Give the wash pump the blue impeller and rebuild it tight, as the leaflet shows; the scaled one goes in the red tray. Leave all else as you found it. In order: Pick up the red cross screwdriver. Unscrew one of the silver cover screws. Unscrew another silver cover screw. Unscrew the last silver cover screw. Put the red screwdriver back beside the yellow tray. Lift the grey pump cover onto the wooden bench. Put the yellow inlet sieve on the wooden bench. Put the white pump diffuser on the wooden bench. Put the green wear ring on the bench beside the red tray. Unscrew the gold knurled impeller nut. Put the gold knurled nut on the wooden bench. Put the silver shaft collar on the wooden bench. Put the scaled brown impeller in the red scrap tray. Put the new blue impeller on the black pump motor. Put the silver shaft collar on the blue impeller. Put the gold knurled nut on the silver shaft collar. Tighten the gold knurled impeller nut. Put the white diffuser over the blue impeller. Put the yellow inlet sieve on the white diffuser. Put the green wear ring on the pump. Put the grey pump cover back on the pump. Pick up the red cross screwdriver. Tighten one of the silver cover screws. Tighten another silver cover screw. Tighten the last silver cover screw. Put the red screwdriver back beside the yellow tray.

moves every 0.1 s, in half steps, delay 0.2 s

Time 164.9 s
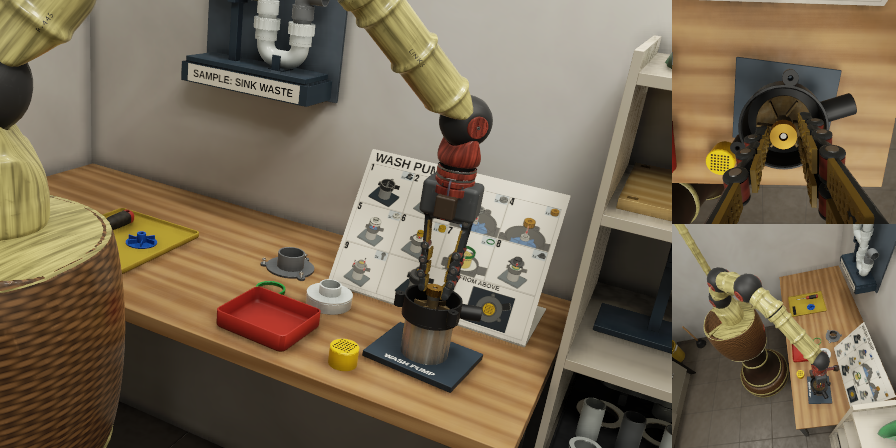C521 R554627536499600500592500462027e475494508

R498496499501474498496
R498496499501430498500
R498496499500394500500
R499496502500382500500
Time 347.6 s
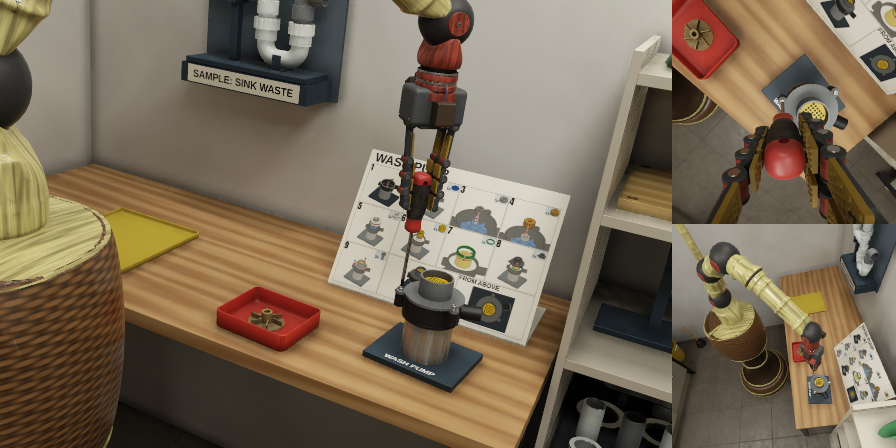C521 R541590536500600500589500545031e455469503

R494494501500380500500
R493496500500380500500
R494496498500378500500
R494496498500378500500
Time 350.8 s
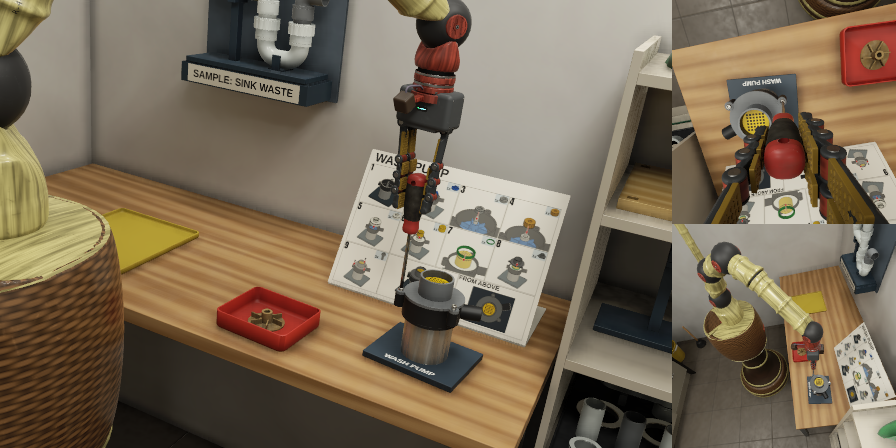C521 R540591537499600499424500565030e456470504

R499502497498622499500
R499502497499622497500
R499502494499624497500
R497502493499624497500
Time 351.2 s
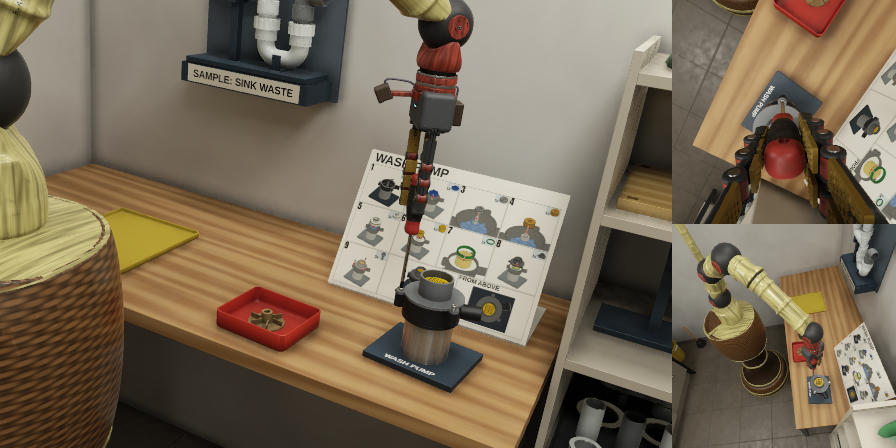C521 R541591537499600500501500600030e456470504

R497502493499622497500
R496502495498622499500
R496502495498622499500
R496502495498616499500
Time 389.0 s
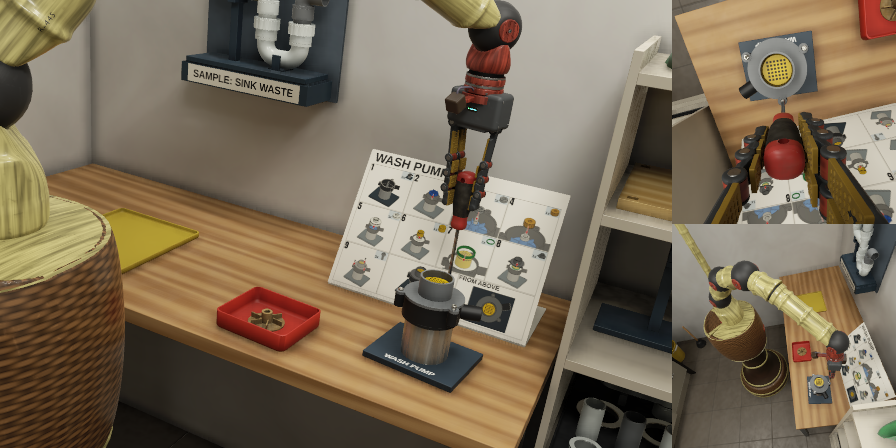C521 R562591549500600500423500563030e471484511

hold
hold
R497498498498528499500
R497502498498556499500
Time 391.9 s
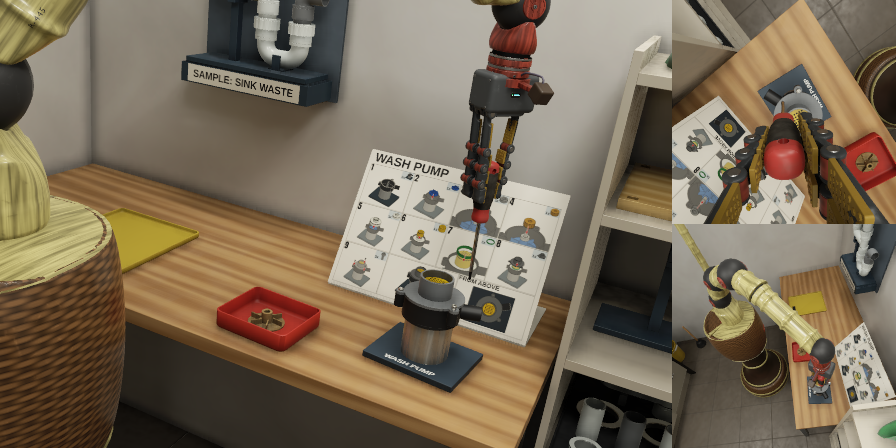C521 R565580528500600501417501444030e469477500

R483496486500402500500
R488502492499438502500
R493506495499476502500
R497504498
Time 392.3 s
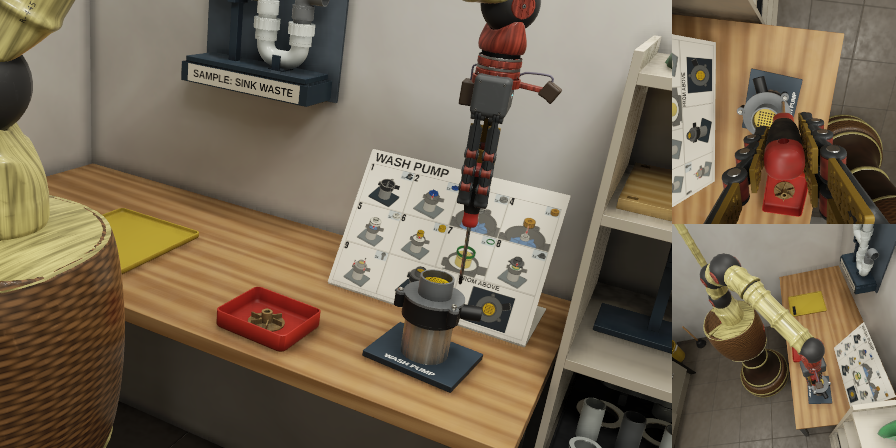C521 R560580523500600501477501403030e465473497

hold
hold
hold
hold
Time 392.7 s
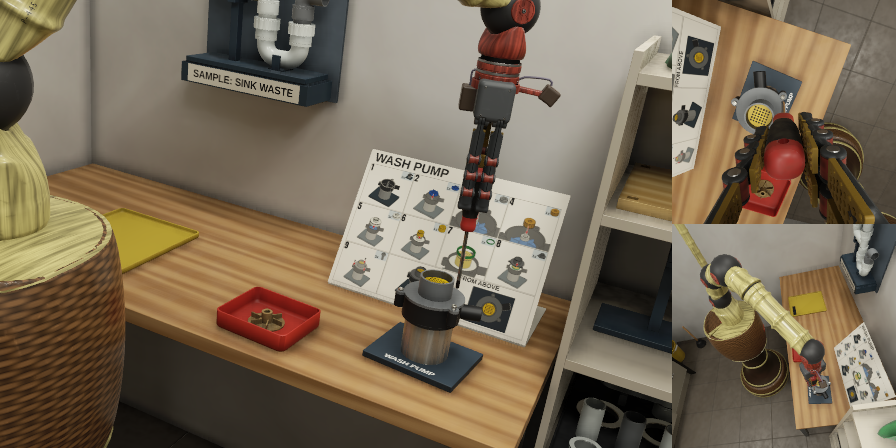C521 R560582523500600500488500401030e465474498

R498514499
R498532499501500498500
R497536501
R498524499
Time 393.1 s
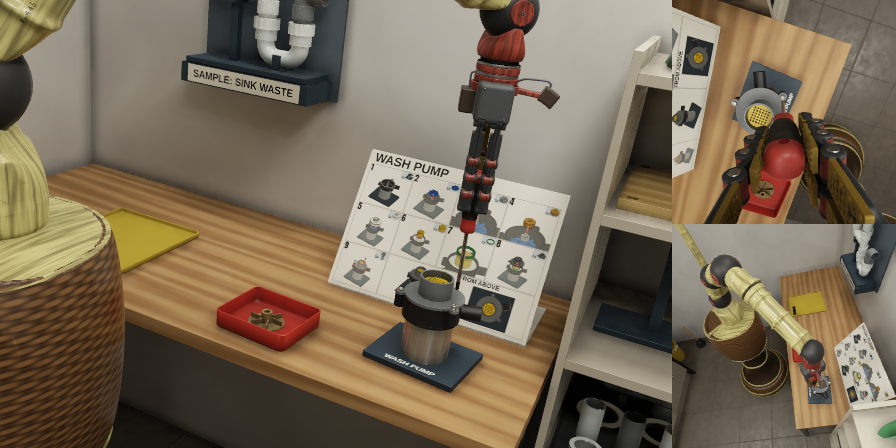C521 R560584523500600500488500401030e466474498

R497514498
R496512499500508500500
R497504501500548500500
R496500502500592500500
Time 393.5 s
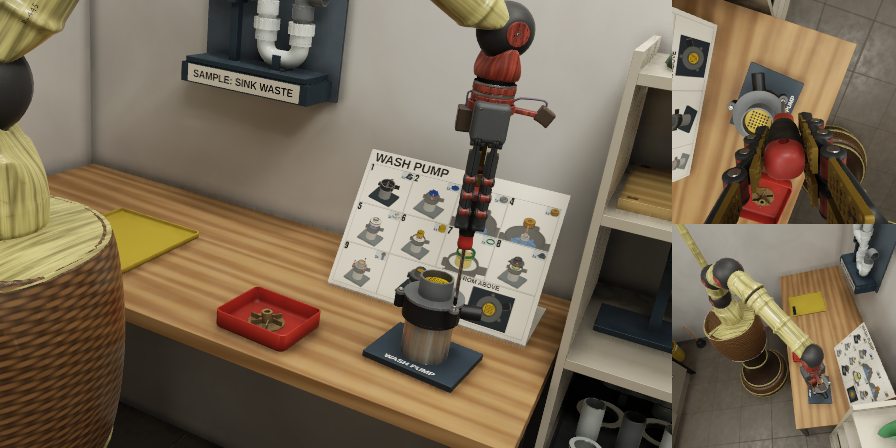C521 R560590523500600500487500401030e467476498

R496500502500616500500
R498500503498620499500
R499500502500622500500
R499500502500622500500
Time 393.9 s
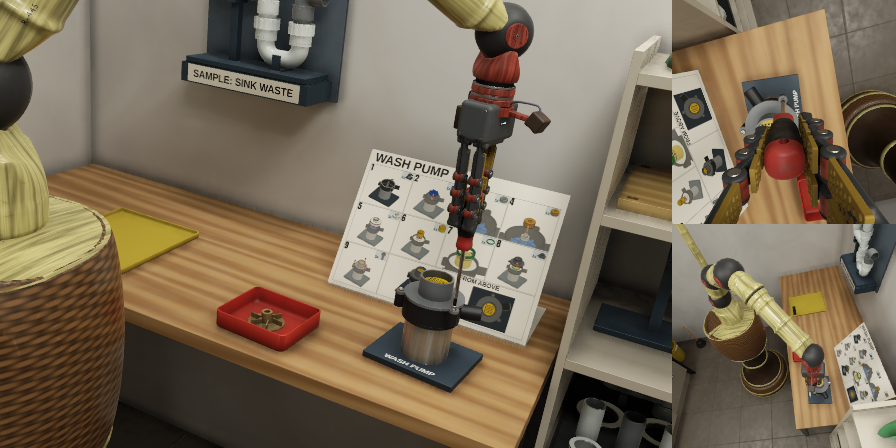C521 R560590523500600500430500428030e468477498

R500500500501622498500
R500500500499622497500
R500500500498622499500
R501500498498622499500
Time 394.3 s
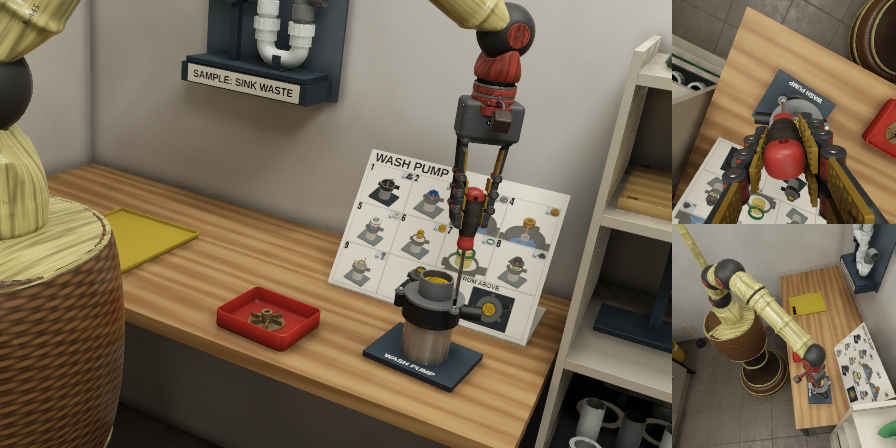C521 R561590524500600500400500507030e468477499

R499500497498622499500
R499500494499622497500
R499500494499620497500
R499500494498620499500
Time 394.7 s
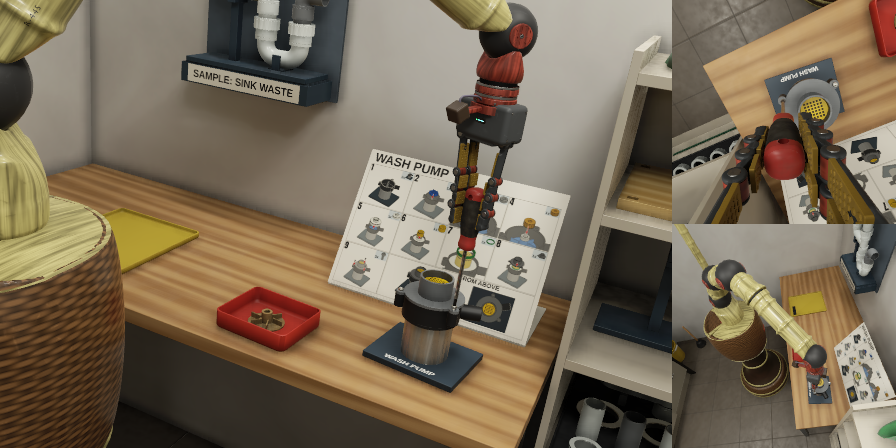C521 R561591524499600500441500581030e469478499

R499500494498622499500
R498500496498622499500
R496500495498622499500
R496500495498622499500
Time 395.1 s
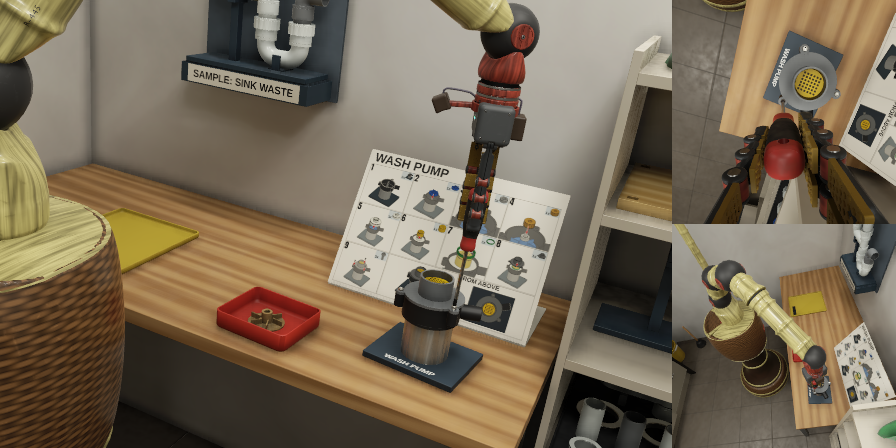C521 R562591523500600500523500597030e469478499

R495500494500622500500
R495500494500622500500
R493500495500622500500
R492500497498614499500
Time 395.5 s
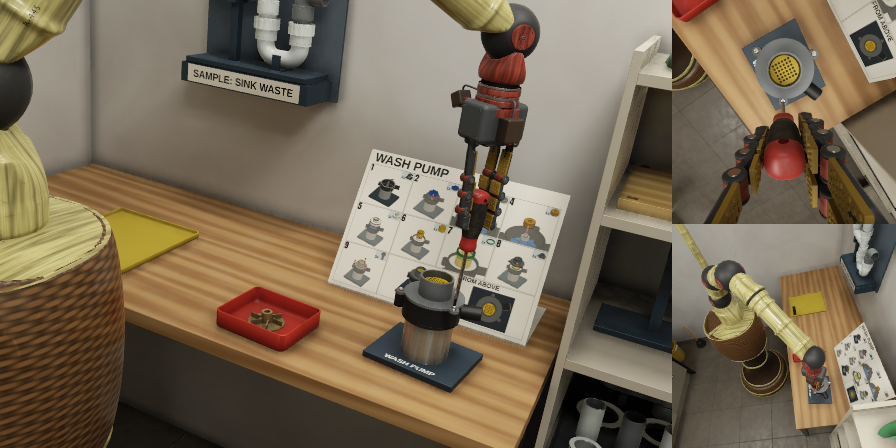C521 R562591523500600500589500545030e469478498

R494500498498574499500
hold
hold
hold
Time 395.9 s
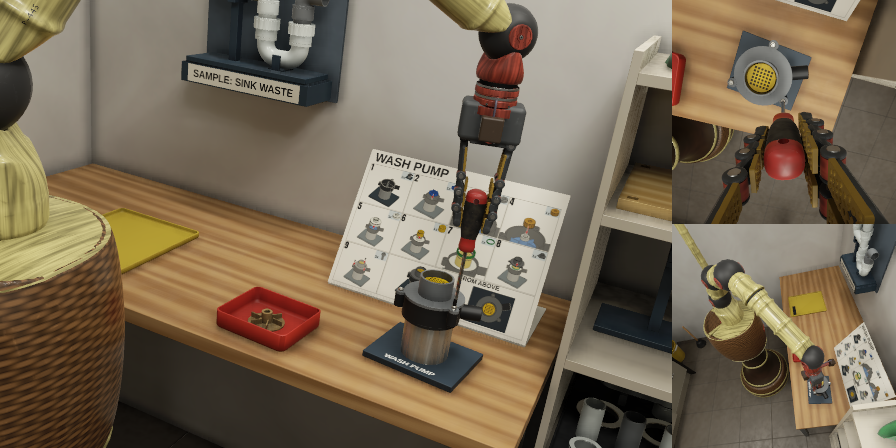C521 R561591522500600500598500482030e469478498

R497492498
R496486499500492500500
R497486501500452500500
R499490502500408500500
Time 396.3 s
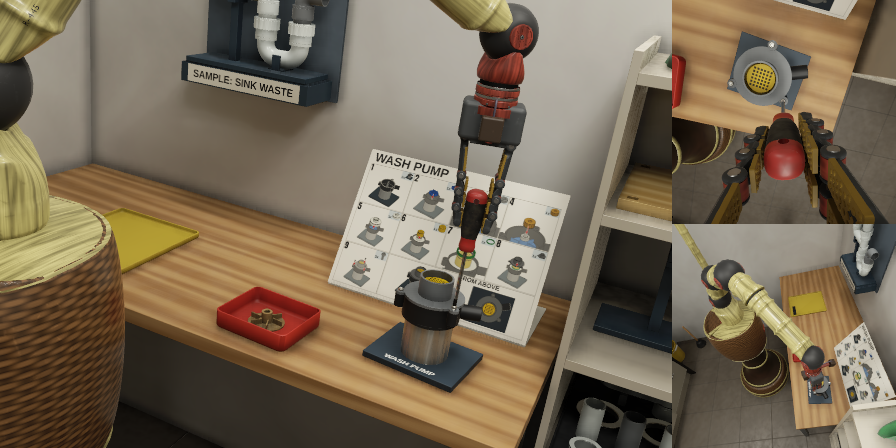C521 R561590522500600500598500482030e469478498

R499494502500386500500
R499496502500382500500
R497496501502380501500
R497496501502378501500
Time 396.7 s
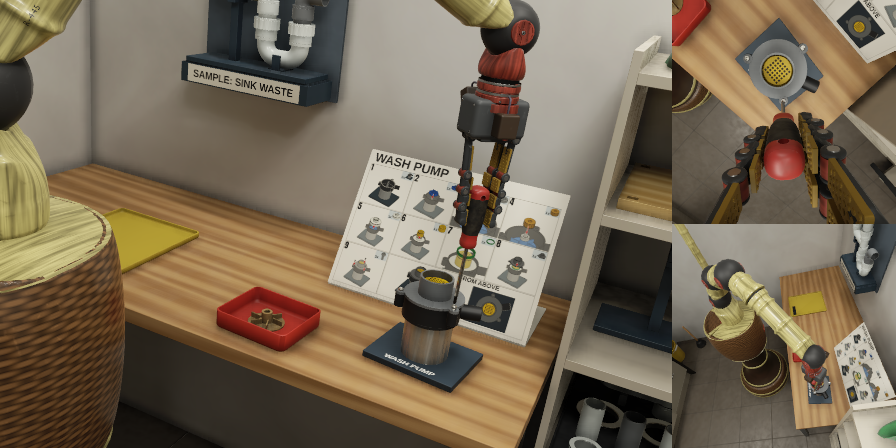C521 R562589523500600500590500545030e468477498

R497494501500380500500
R496494502500380500500
R496494502500380500500
R496496502500378500500
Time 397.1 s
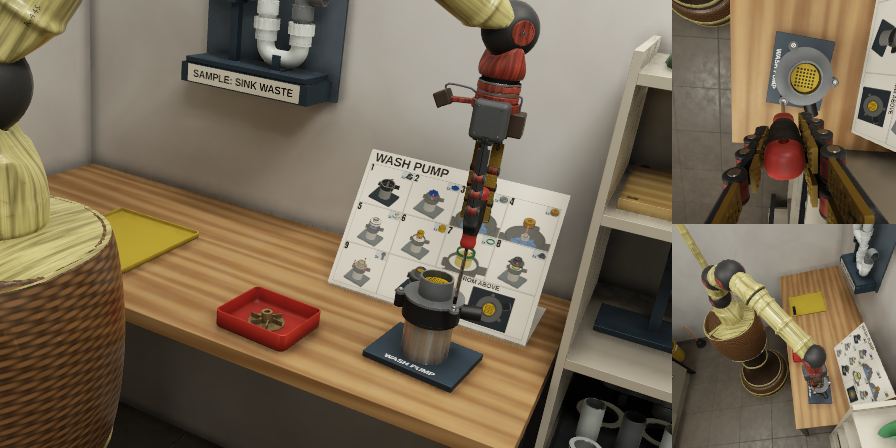C521 R562589523500600499524501597030e469478499

R494496501502378501500
R493496500502380501500
R494496498501380498500
R494496498501380498500
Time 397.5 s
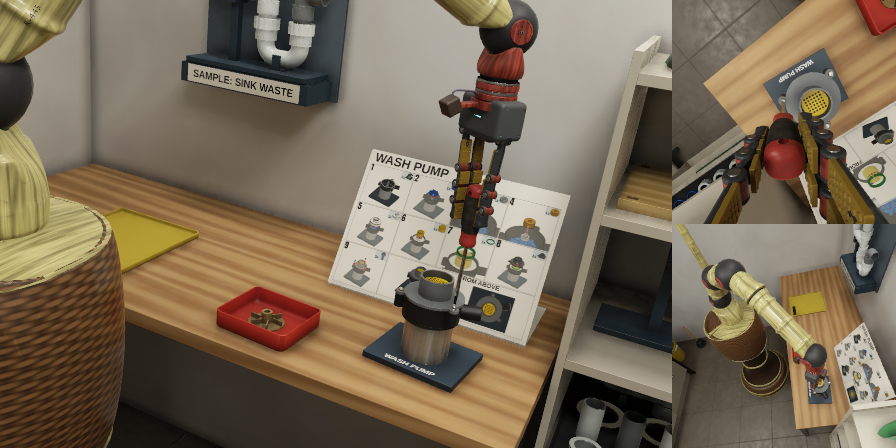C521 R561589524499600499441500581030e468477499

R493496500500380500500
R494496498500380500500
R495496497500378500500
R493494495500378500500
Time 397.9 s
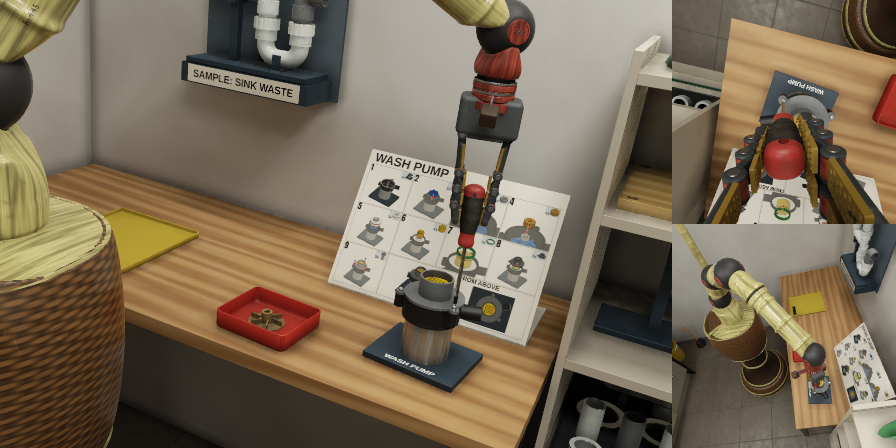C521 R561589524500600500400500508030e468477499

R493494495500380500500
R496494495502380501500
R498496496502380501500
R498498496501386498500
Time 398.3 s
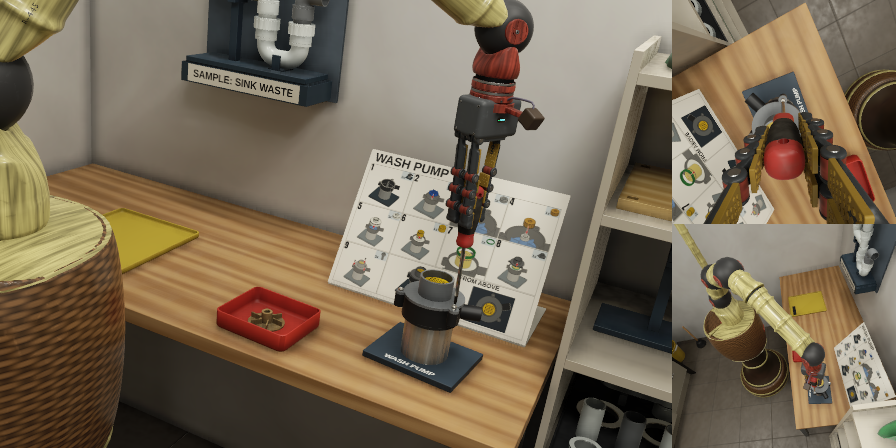C521 R560589523500600500430500429030e467476499

R498504496501426498500
R497508498500480500500
R496506499500544500500
R496500502500592500500
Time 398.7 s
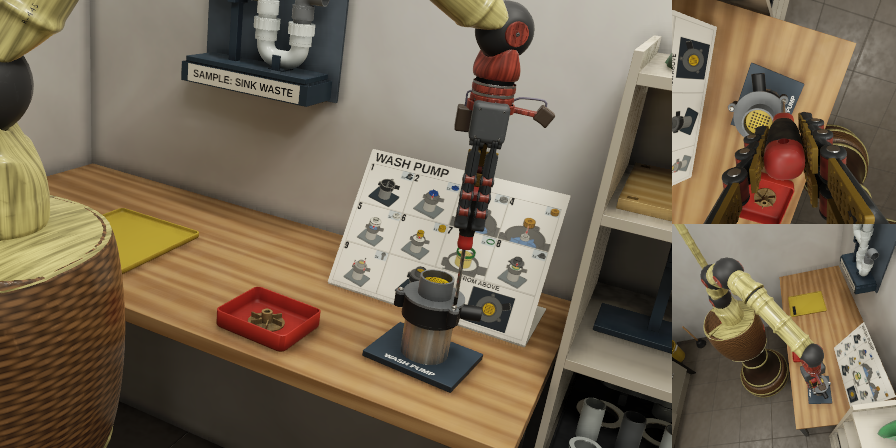C521 R560590523500600500487500401030e467476498

R496500502501616498500
R499500502500622500500
R499500502500622500500
R499500502500624500500
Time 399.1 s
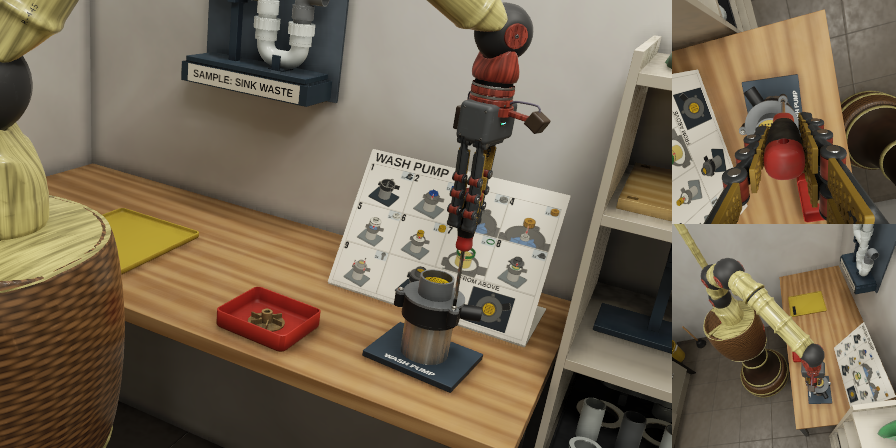C521 R560591523500600500431500428030e468477499

R500500500499624497500
R498500499499622497500
R498500499498622499500
R501500498500622500500
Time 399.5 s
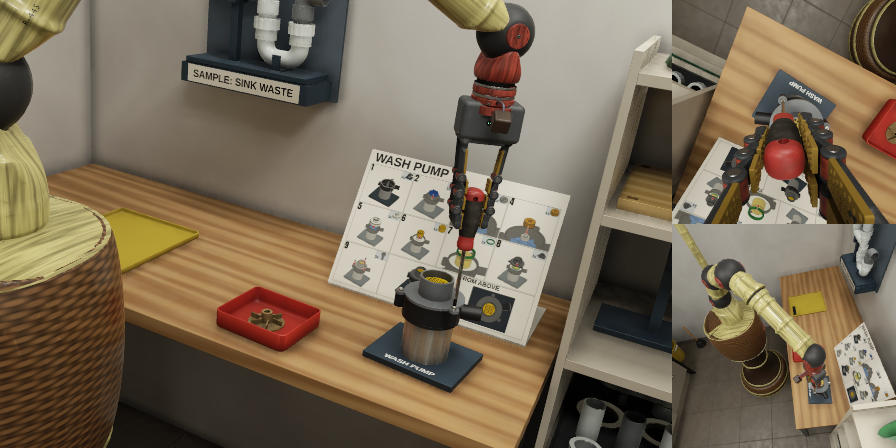C521 R561591524500600500400500507030e468477499

R499500497500622500500
R499500497498622499500
R498500496498622499500
R498500496498622499500
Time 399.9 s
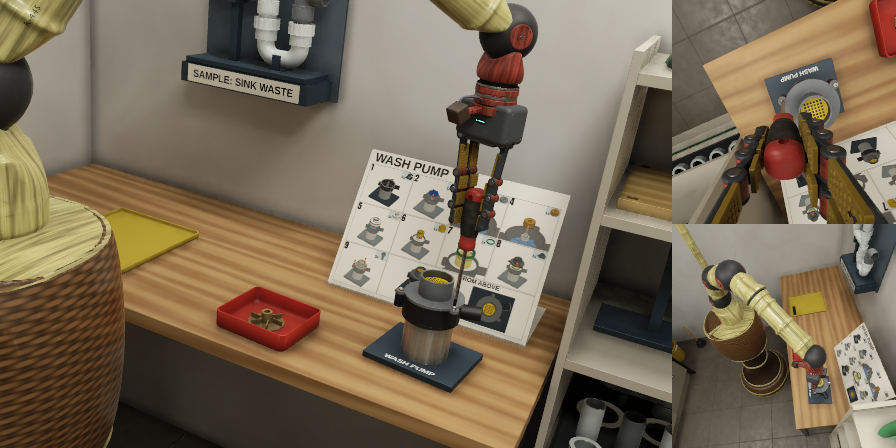C521 R561591524500600500441500581030e469478499

R499500494500622500500
R497500493500622500500
R496500495500622500500
R495500497498622499500
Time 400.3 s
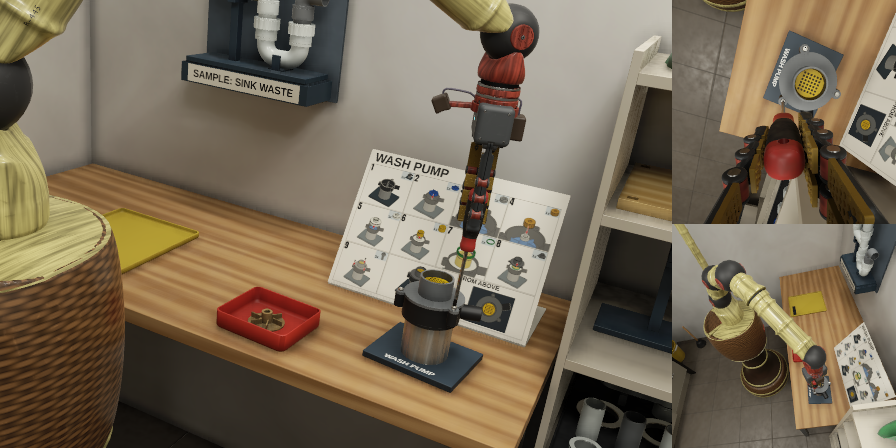C521 R562591523499600500523500597030e469478499

R495500497498622499500
R493500495500622500500
R493500495500622500500
R493500495500614500500
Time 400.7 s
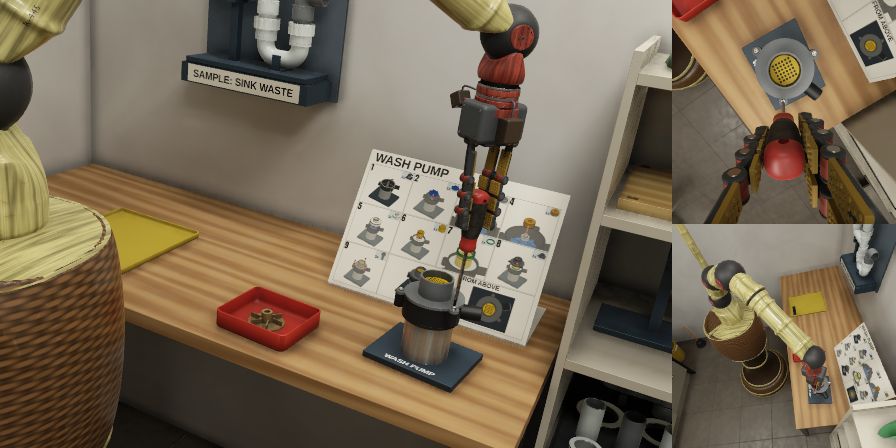C521 R562591523500600500589500545030e469478498

R494500498500574500500
R496500499500530500500
hold
hold
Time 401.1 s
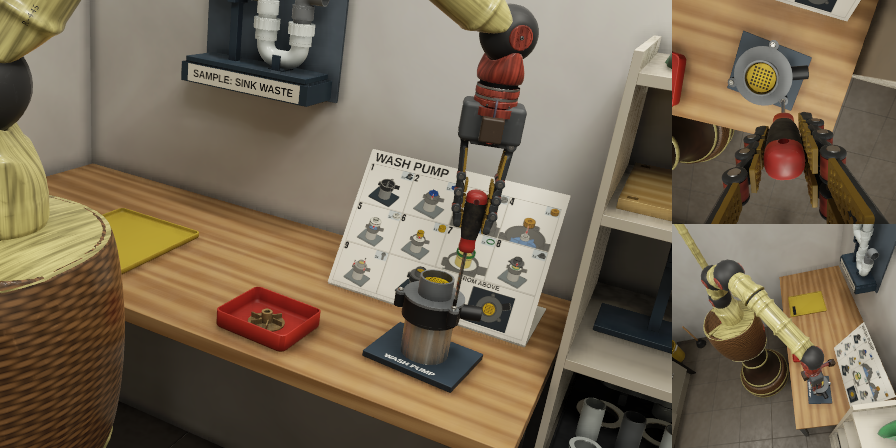C521 R561591522500600500598500482030e469478498

R497494498
R497486498500492500500
R497486501500452500500
R499490502500408500500
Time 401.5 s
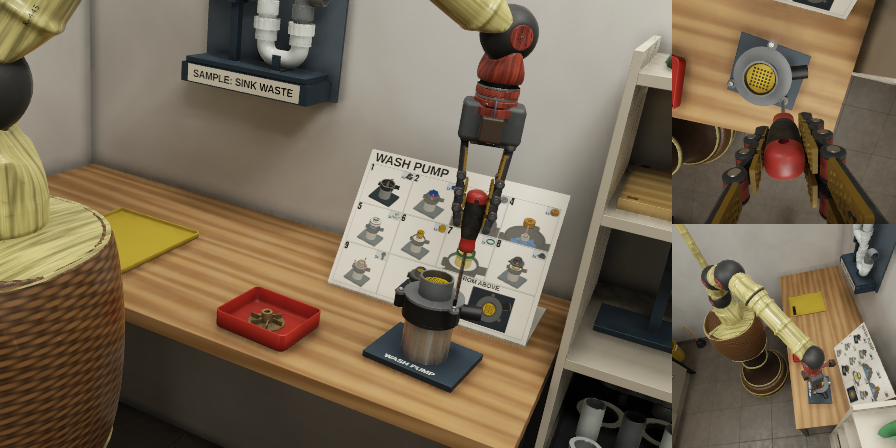C521 R561591522500600500598501482030e469478498

R499496502500384500500
R499496502500380500500
R499494502502380501500
R497494501502380501500
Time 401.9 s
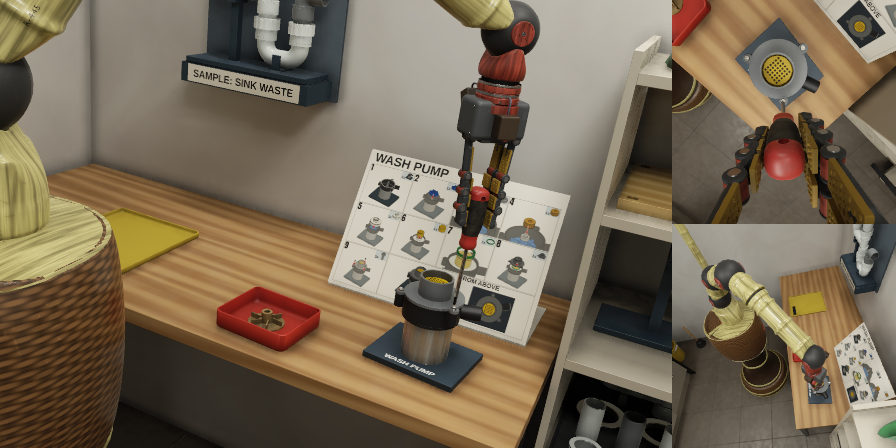C521 R562590523499600500589501545030e469478498

R497494501501380498500
R496496502501380498500
R495494504500380500500
R494496501500378500500
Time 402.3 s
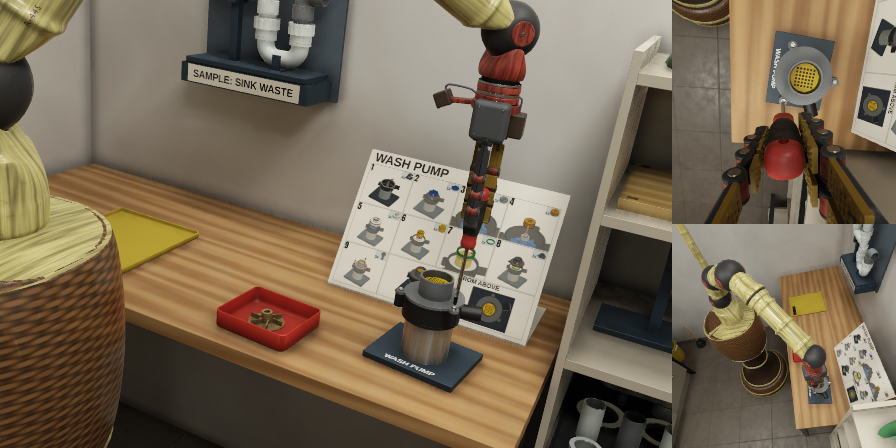C521 R562589523500600500524500597030e469478499

R494496501500378500500
R493496500500380500500
R493496500500380500500
R494496498500380500500
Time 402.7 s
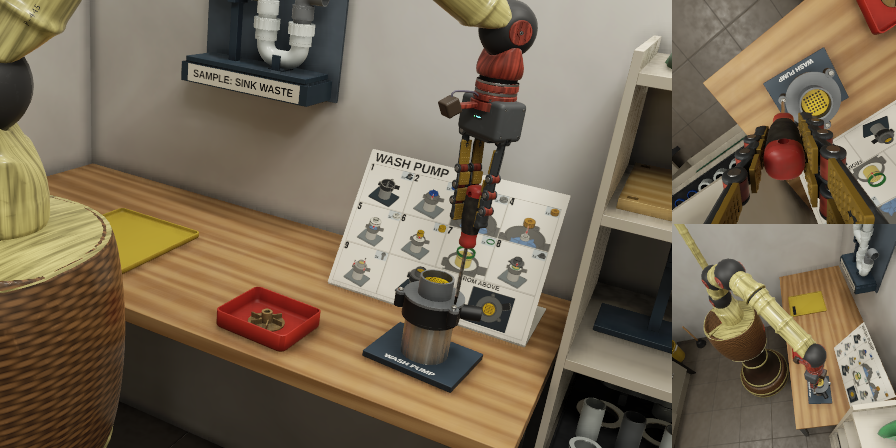C521 R561589524500600500441500581030e468477499

R494496498500380500500
R494496498500378500500
R495496497500378500500
R495494497502380501500
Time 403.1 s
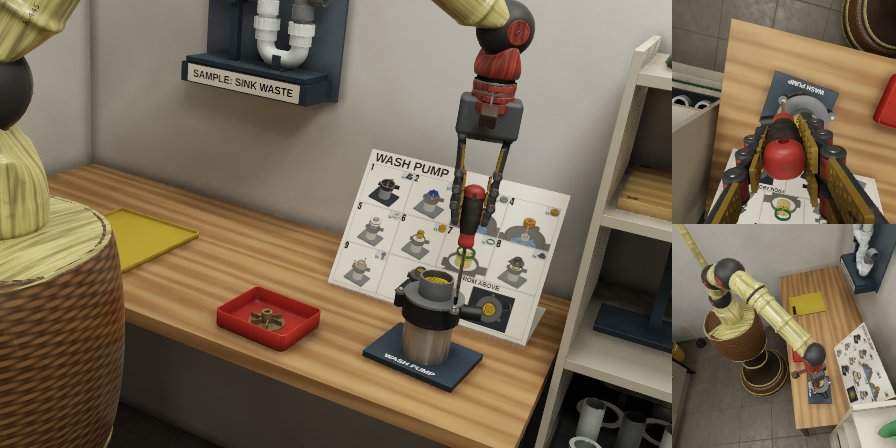C521 R561590524500600499400500508030e468477499

R496494495502380501500
R496496495500380500500
R496496495501378498500
R495496497501386498500
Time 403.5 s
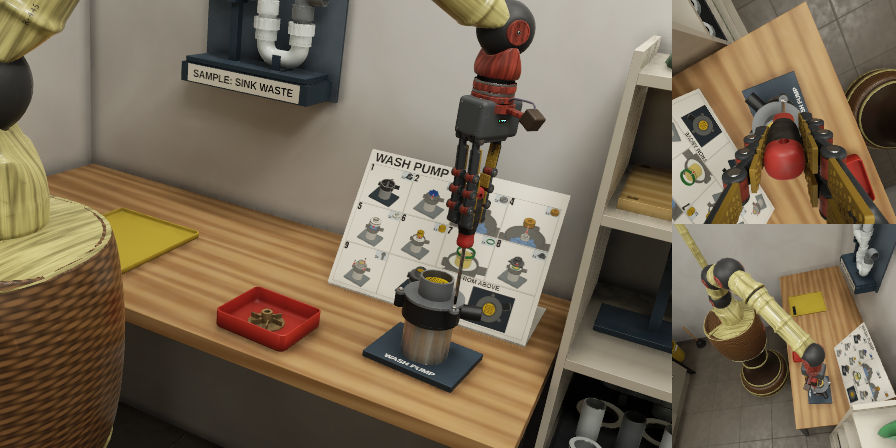C521 R560589523500600500430500429030e468477498

R497502498500428500500
R497510498500480500500
R498508499500544500500
R497502501500592500500
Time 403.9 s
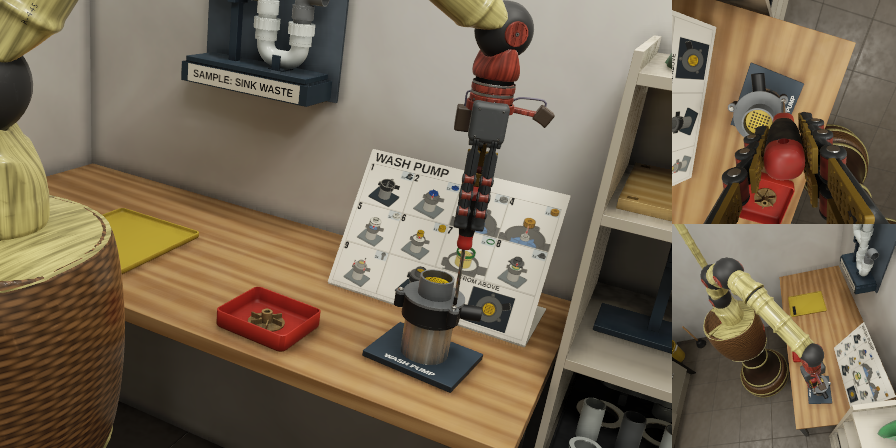C521 R560590523500600500487500401030e467476498

R497502501500616500500
R497502501500622500500
R497502501500624500500
R497502501498624499500
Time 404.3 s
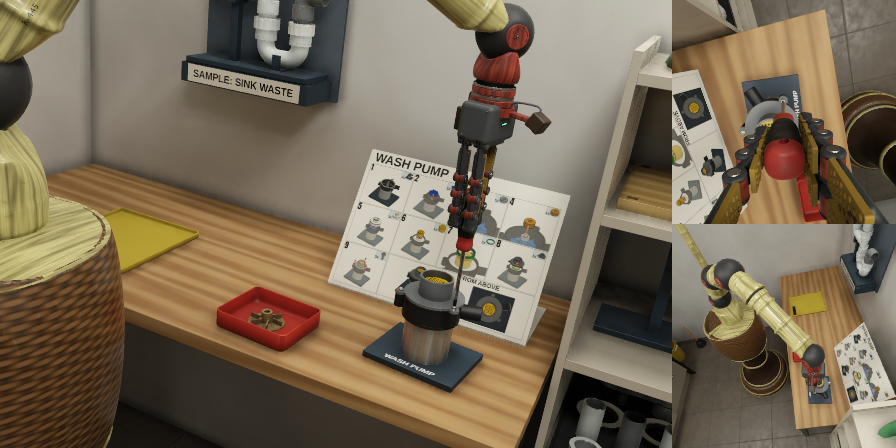C521 R560591523500600500431500428030e468477499

R499502502498622499500
R500502500498622499500
R498502499501622498500
R499502497501624498500
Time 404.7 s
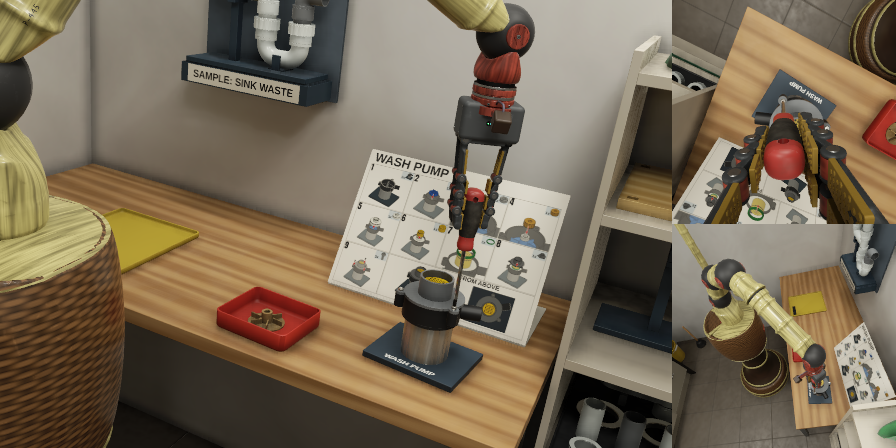C521 R561591524500600499400500507030e468478499

R499502497499624497500
R499502497498622499500
R499502497498622499500
R499502494500624500500
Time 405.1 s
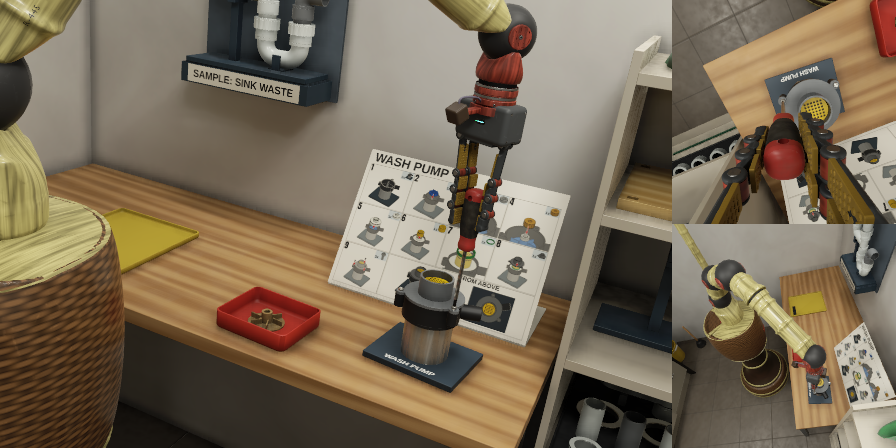C521 R561591524500600500441500581030e469478499

R497502493501624498500
R496500495498622499500
R496500495498622499500
R496502495498624499500
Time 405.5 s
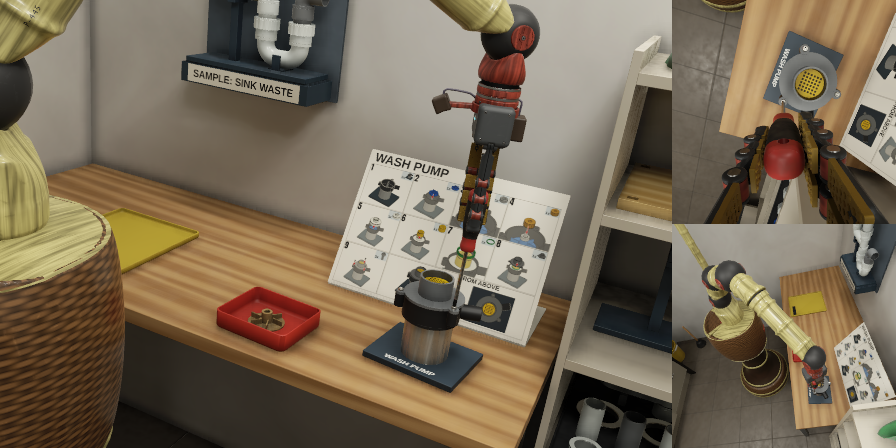C521 R562591523499600500523500597030e469478499

R496502495500624500500
R495502497498622499500
R493502495498622499500
R493502495498616499500
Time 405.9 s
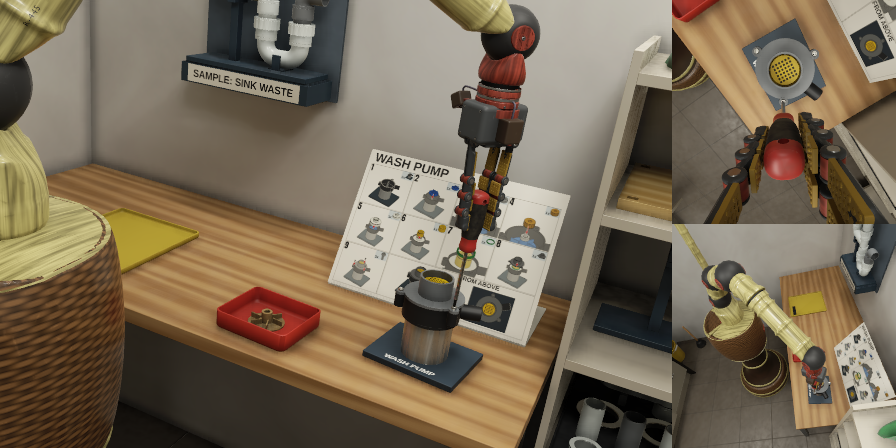C521 R562591523499600500589501545030e469478498

R495500497500576500500
hold
hold
hold
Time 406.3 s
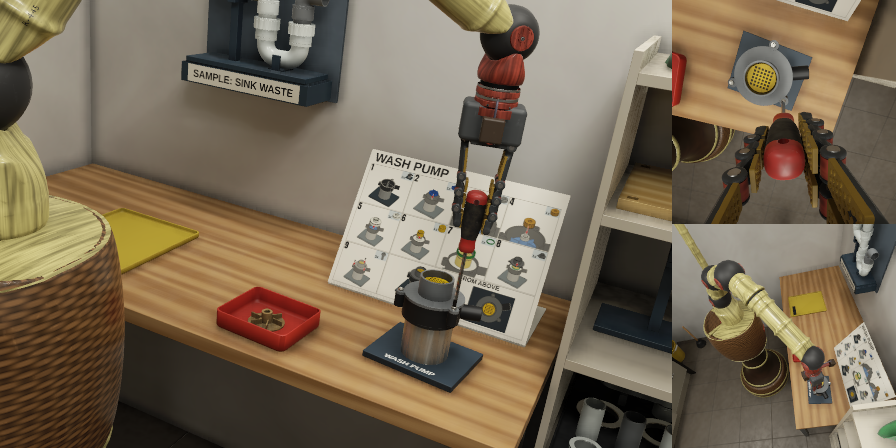C521 R561591522499600500598501482030e469478498

R494494498
R496488499501494498500
R497486501500454500500
R497490501500408500500
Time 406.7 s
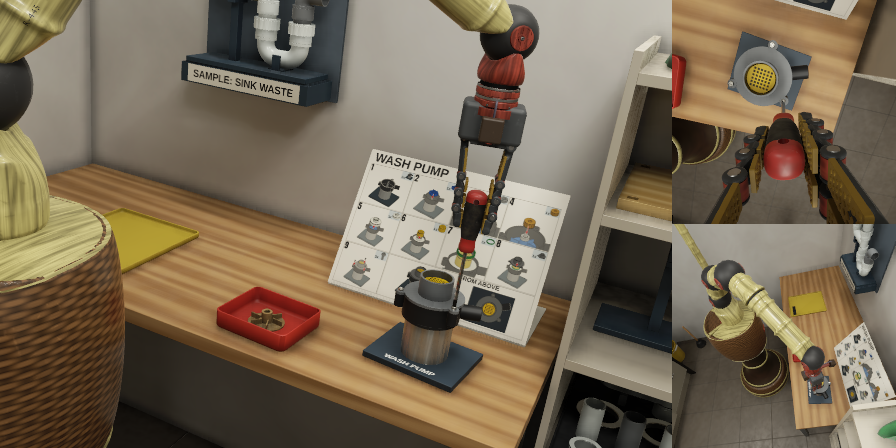C521 R561591522500600500598501482030e469478498

R499496502500384500500
R499496502500380500500
R499496502500380500500
R497494501502380501500
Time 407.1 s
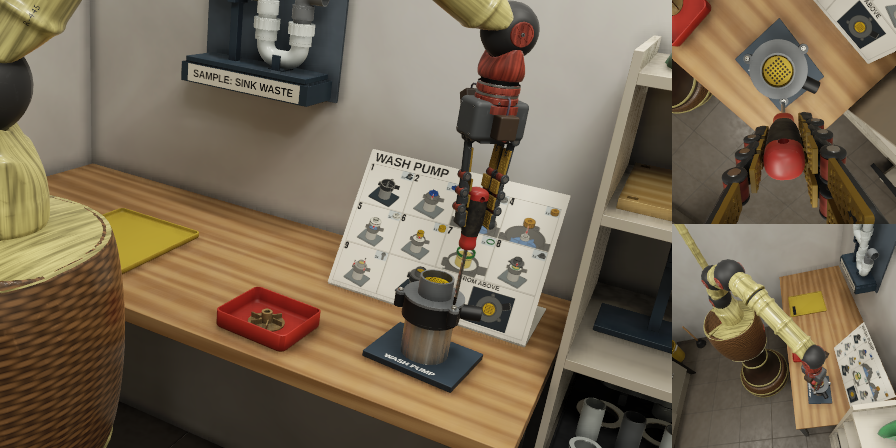C521 R562590523499600500589501545030e469478498

R497494501502380501500
R497494501501380498500
R496496502501380498500
R494496501500378500500
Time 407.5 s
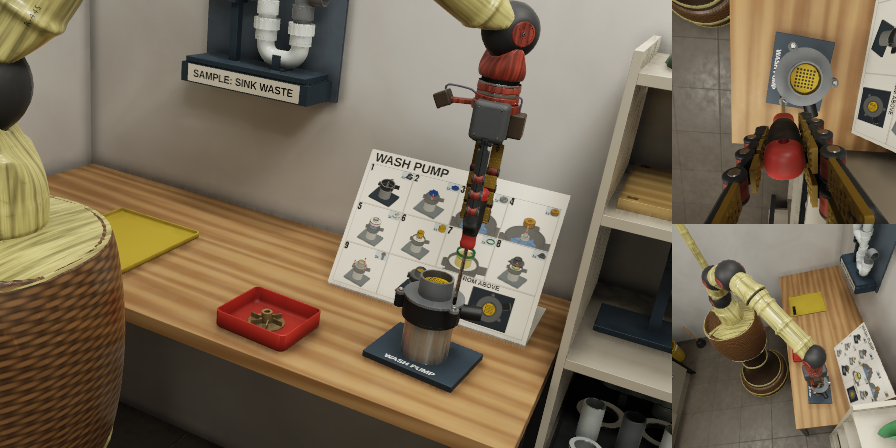C521 R562590523499600500524500597030e469478499

R494496501500378500500
R494496501500380500500
R493496500500380500500
R494496498500380500500
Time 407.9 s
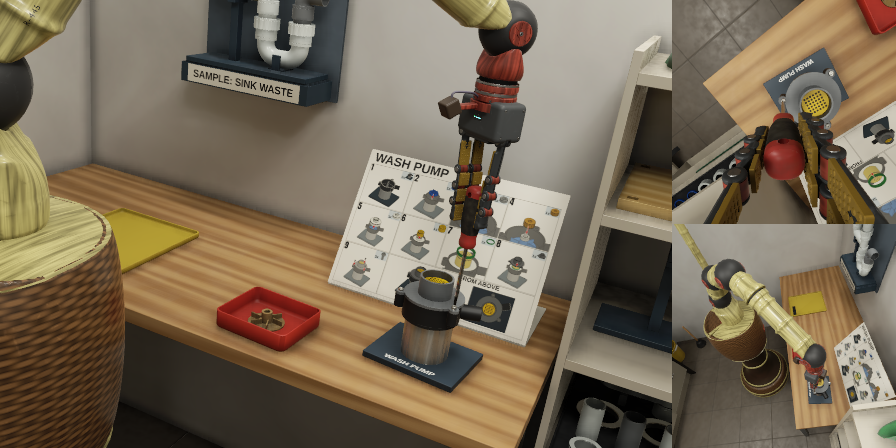C521 R561590524500600500441500581030e468477499

R494496498500378500500
R494496498500378500500
R494496498500380500500
R495494497502380501500
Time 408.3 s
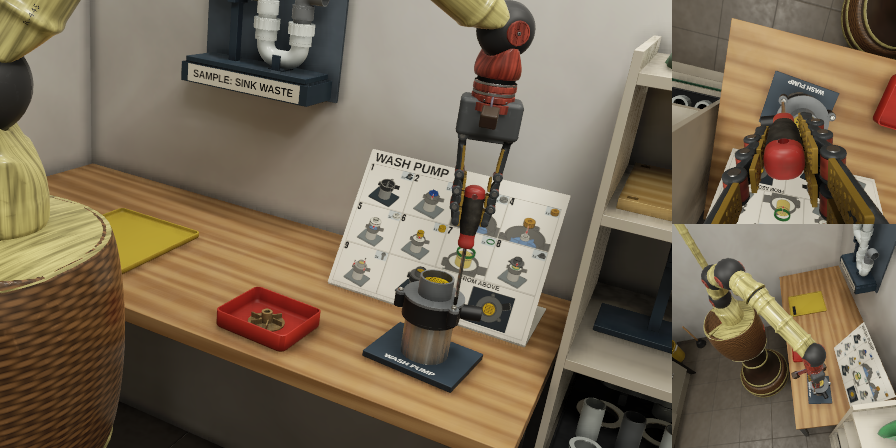C521 R561590524500600499400500507030e468477499

R496494495502380501500
R496496495501380498500
R496496495501380498500
R496496495500386500500
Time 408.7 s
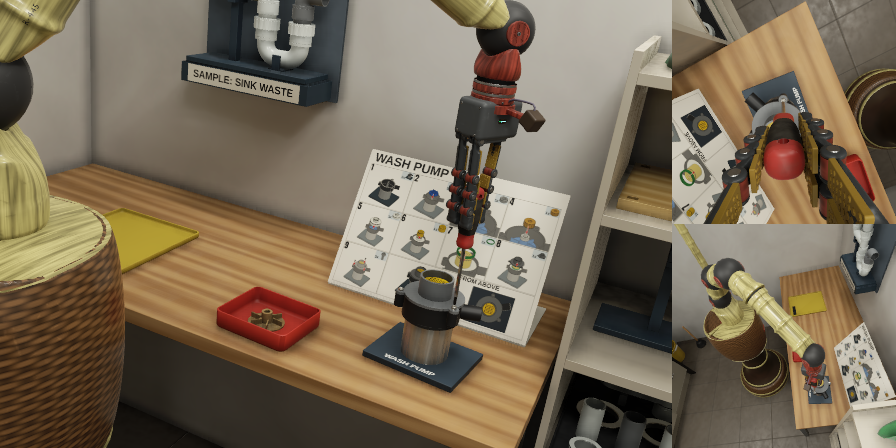C521 R560590523500600500430500429030e468477499

R498502496500426500500
R497510498500480500500
R496508499500544500500
R497502501500592500500
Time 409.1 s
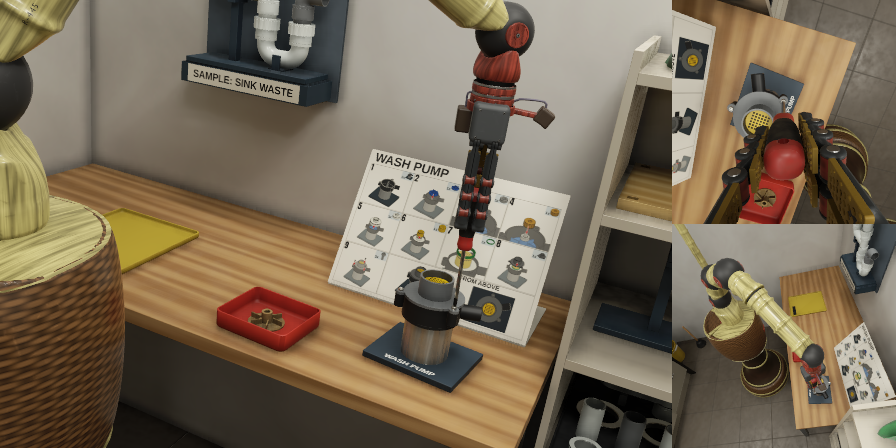C521 R560591523500600500487500401030e468477498

R497502501500616500500
R497502501500622500500
R497502501500624500500
R499502502498624499500
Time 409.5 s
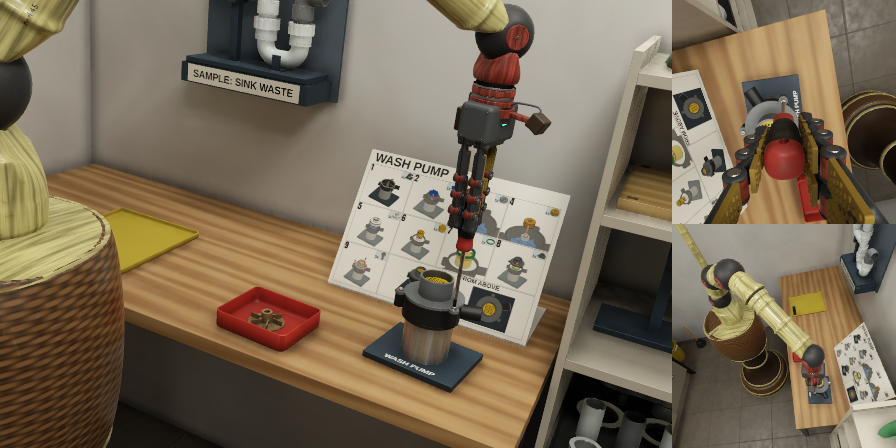C521 R560591523500600500431500428030e468477498

R499502502498622499500
R499502502498622499500
R498502499501622498500
R499502497501624498500
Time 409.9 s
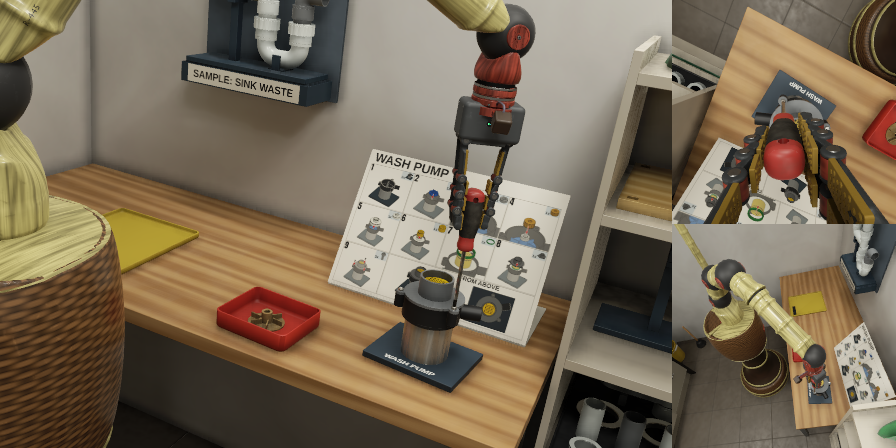C521 R561591524500600499400500506030e469478499

R499502497501624498500
R499502497498622499500
R499502497498622499500
R498502496498624499500
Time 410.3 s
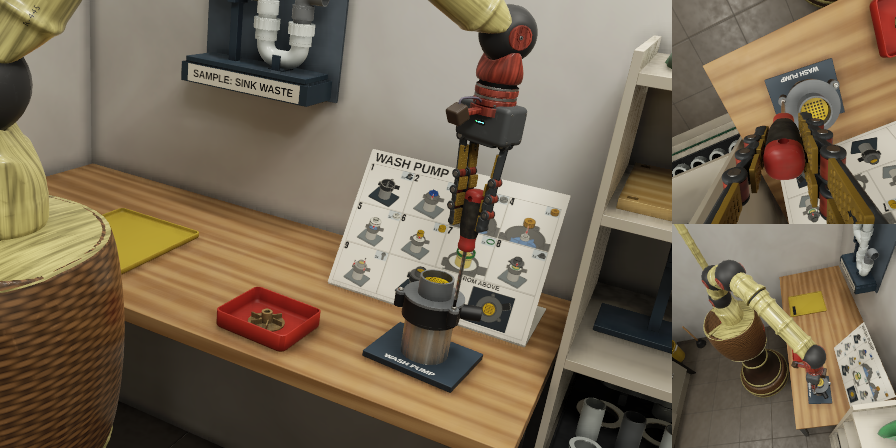C521 R561591524499600500441500581030e469478499

R496502495499624497500
R496502495499622497500
R497502493498622499500
R497502493500624500500
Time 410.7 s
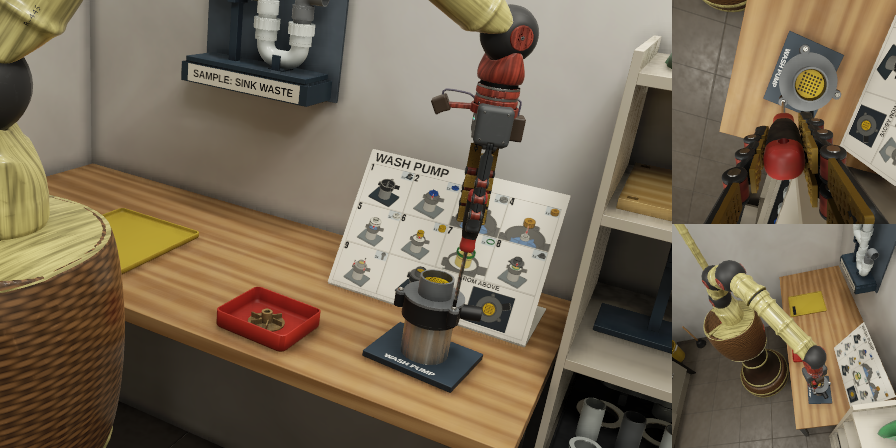C521 R562591523500600500523500597030e469478499

R496502495500624500500
R493502495498622499500
R492502497498622499500
R492502497498616499500
